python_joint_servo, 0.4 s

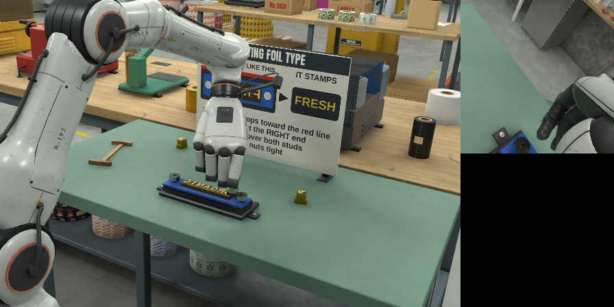R joints 12 26 84 -59 123 112, 537 -188 56, 8 -2 -100, -96 -28 -7, 15, tips 24 41 154, 24 93 156, 8 62 105, -14 57 93, -30 55 84. Torso joints 413. Base. Camera -450 -521 553, 88 31 -37, 35 -94 4
arm.servo_j([0.213, 0.449, 1.460, -1.037, 2.140, 1.950])
arm.gripper.move(0.015)
arm.move_thumb(0.024, 0.041, 0.154)
arm.move_index(0.024, 0.093, 0.156)
arm.move_middle(0.008, 0.062, 0.105)
arm.move_ring(-0.014, 0.057, 0.093)
arm.move_little(-0.030, 0.055, 0.084)
torso.move(0.413)
base.move(0.000, 0.000, 0.000)

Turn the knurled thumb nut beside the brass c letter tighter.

arm.servo_j([0.049, 0.264, 1.686, -0.918, 1.831, 2.183])
arm.gripper.move(0.016)
arm.move_thumb(0.024, 0.040, 0.154)
arm.move_ring(-0.014, 0.057, 0.094)
